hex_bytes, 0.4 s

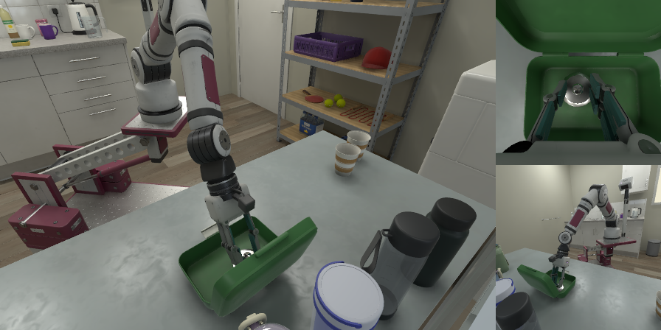R -7 485 367, 29 88 -38, -79 0 -62, 39. Camera 1264, -1 57 82, 100 1 0

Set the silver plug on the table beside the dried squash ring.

7FC8057FE800800801FA1
